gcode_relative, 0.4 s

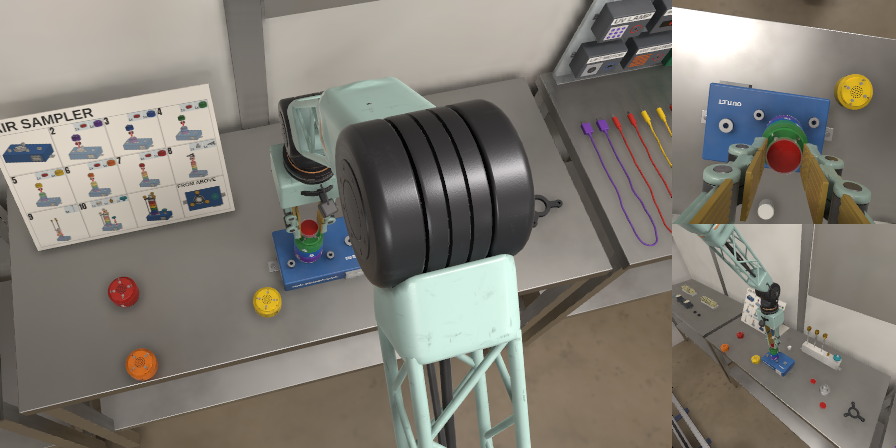R 812 11 1041, 0 0 -100, 0 100 0, 37. Base. Camera 318 148 2151, 39 -15 -91, -25 -97 5

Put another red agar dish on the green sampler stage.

G91 G1 X-0.1 Y0.1 Z-6.3 A0.0 B0.0 C0.0 S32.5
